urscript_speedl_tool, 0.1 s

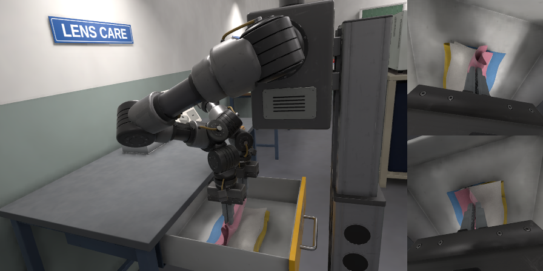R 103 498 910, 0 100 0, 92 0 -40, 5. L 30 498 740, 0 100 0, -92 0 40, 3. Base. Camera 1288, -3 28 96, 99 10 0

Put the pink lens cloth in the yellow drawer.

speedl(in_tool([0.000, 0.037, 0.037, 0.00, 0.00, 0.00]), a=5) # right
rq_move(240) # right
speedl(in_tool([0.005, -0.049, 0.037, 0.00, 0.00, 0.00]), a=5) # left
rq_move(243) # left
set_base([0.000, 0.000, 0.00])
